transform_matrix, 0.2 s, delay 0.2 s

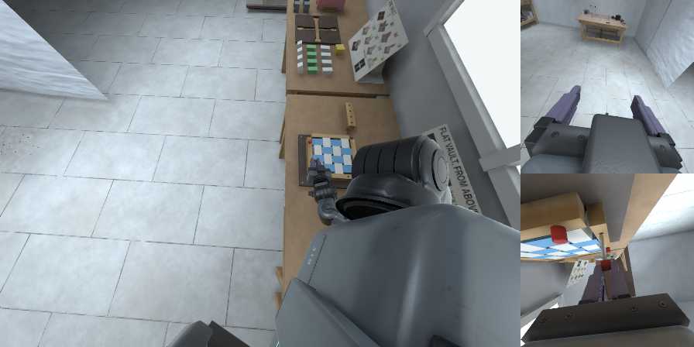R 122 -485 121, 37 -82 -44, 91 41 0, 16. L 566 425 578, 88 31 -35, 32 -95 -2, 94. Base. Head -62 69. Camera 186 -49 875, 17 -32 -93, -88 -47 0
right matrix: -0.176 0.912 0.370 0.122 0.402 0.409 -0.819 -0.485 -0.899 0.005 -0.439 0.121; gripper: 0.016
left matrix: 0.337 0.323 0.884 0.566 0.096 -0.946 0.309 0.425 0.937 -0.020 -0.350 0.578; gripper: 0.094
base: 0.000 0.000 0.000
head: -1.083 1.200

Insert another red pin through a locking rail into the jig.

right matrix: -0.171 0.912 0.372 0.122 0.404 0.409 -0.818 -0.484 -0.899 0.010 -0.439 0.112; gripper: 0.000
